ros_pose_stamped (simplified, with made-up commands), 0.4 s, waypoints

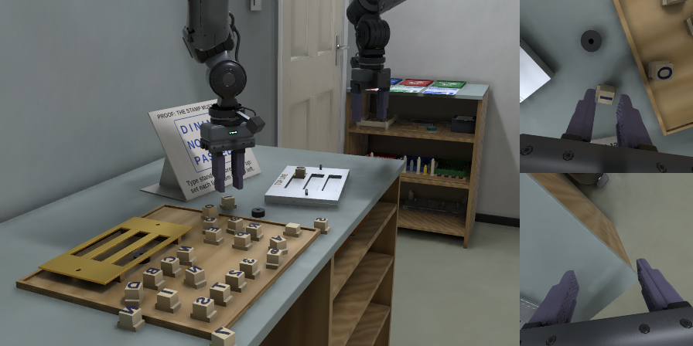R 249 -309 113, 0 0 -100, -59 -81 0, 74. L 392 209 52, -1 0 -100, 59 81 0, 29. Base. Camera -116 1145 382, 41 -87 -28, -91 -42 -1
right_pose: {position: {x: 0.2492, y: -0.3094, z: 0.1127}, orientation: {x: 0.951, y: -0.308, z: 0.000, w: 0.001}}
right_gripper: {position: 0.0740}
left_pose: {position: {x: 0.3925, y: 0.2089, z: 0.0522}, orientation: {x: -0.308, y: -0.951, z: 0.001, w: 0.002}}
left_gripper: {position: 0.0289}
base: {forward: 0.0000, left: 0.0000, turn_left: 0.000}

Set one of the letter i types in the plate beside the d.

right_pose: {position: {x: 0.2493, y: -0.3097, z: 0.1128}, orientation: {x: 0.951, y: -0.308, z: 0.000, w: 0.001}}
left_pose: {position: {x: 0.3915, y: 0.2102, z: 0.0244}, orientation: {x: -0.309, y: -0.951, z: 0.001, w: 0.001}}
base: {forward: -0.0001, left: 0.0002, turn_left: 0.000}
